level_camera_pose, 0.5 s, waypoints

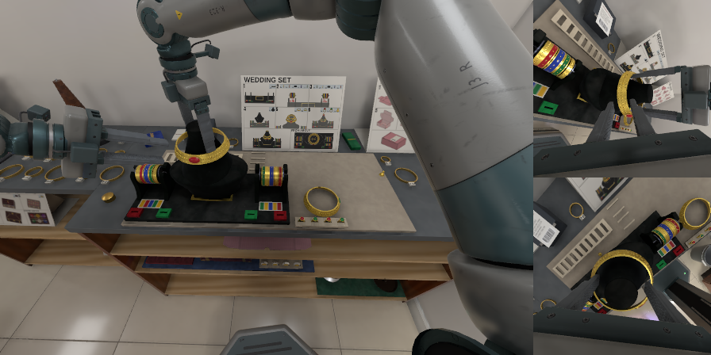R -178 316 448, 0 100 0, 62 0 -78, 104. L -261 304 383, 65 54 53, 43 -84 34, 37. Base. Head -6 46. Camera 549, 0 72 69, 100 0 0
R456579362500600500562500422104 L435576346565554553543416534037 B500500500 E500500

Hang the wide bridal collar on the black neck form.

R456579362500600500562500422106
